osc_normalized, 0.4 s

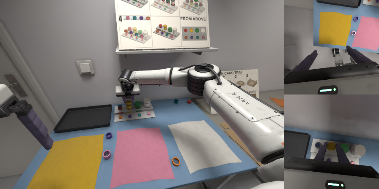R 703 -191 84, 48 -13 -87, -26 -96 0, 39. L 398 189 240, 0 0 -100, 0 -100 0, 128. Base. Head -25 32. Camera 151 -38 490, 77 -36 -53, -42 -91 0

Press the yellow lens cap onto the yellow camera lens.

[0.003, -0.002, -0.026, 0.000, 0.000, 0.000, 1.00, 0.000, 0.000, 0.000, 0.000, 0.000, 0.000, -1.00, 0.000, 0.000, 0.000, 0.000, 0.000]
